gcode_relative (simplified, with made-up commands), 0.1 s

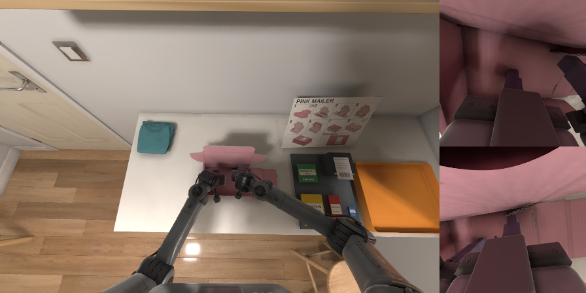R 423 -104 44, 42 -2 -91, -3 -100 0, 0. L 381 -7 17, 15 -26 -95, -5 -96 26, 0. Base. Head 0 69. Camera 217 0 933, 36 0 -93, 0 -100 0

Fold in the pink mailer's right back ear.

T1 G91 G1 X-10.0 Y-7.3 Z0.4 A0.0 B1.5 C0.0 S0.0
T2 G91 G1 X0.0 Y0.0 Z0.0 A0.0 B0.0 C0.0 S0.3
